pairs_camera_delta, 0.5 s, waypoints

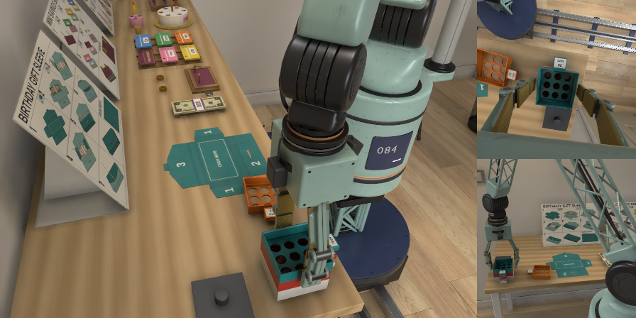R 103 157 703, -1 78 62, 28 60 -75, 114. Camera 1387, 1 -78 -62

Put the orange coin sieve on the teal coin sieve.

position x=+0 y=-20 z=-13 rotation rx=+0.0 ry=-0.6 rz=-0.5 grip=+3
